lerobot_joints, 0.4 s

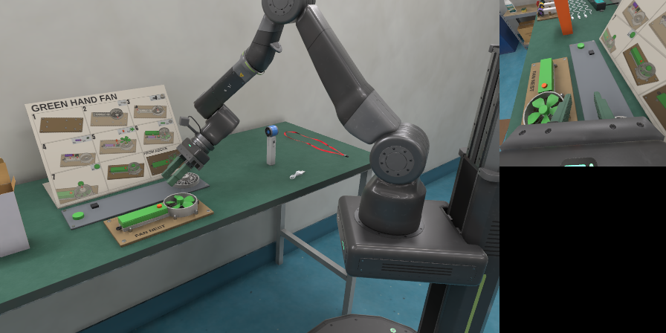R joints 21 49 83 74 42 68, 651 -91 867, 64 44 -63, 57 -82 0, 42. Torso joints 429. Base. Camera 312 840 1335, 11 -91 -41, -99 -12 0
{"j1.pos": 20.9, "j2.pos": 48.7, "j3.pos": 82.7, "j4.pos": 74.4, "j5.pos": 41.7, "j6.pos": 68.0, "grip.pos": 38, "t1.pos": 428.9, "forward.pos": 0.0, "left.pos": 0.0, "turn_left.pos": 0.0}

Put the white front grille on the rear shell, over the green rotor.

{"j1.pos": 28.0, "j2.pos": 48.8, "j3.pos": 80.9, "j4.pos": 69.3, "j5.pos": 42.8, "j6.pos": 71.5, "grip.pos": 38, "t1.pos": 428.9, "forward.pos": 0.0, "left.pos": 0.0, "turn_left.pos": 0.0}
